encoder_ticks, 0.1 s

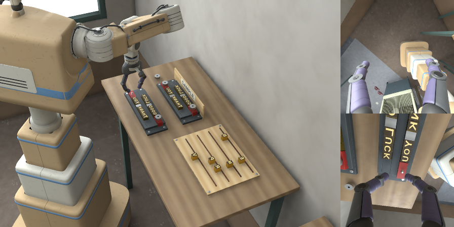R joints 92 41 -118 120 -65 -13 28, 300 -272 50, 0 1 -100, -75 67 0, 36, tips 0 -27 146, 0 25 147. L joints 136 41 -122 117 -74 29 -109, 346 299 276, 0 0 -100, 0 -100 0, 126, tips 0 75 146, 0 -74 147. Torso joints 546. Base. Camera -1051 -837 1239, 70 21 -68, 28 -96 0
3094,2509,700,3416,1311,1901,2371,36,0,-27,146,0,25,147,3591,2511,657,3383,1202,2374,809,126,0,75,146,0,-74,147,546,0,0,2048

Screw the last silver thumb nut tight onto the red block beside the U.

3115,2506,694,3329,1324,1959,2067,34,0,-25,146,0,25,147,3590,2511,656,3382,1202,2374,808,126,0,75,146,0,-74,147,546,0,0,2048
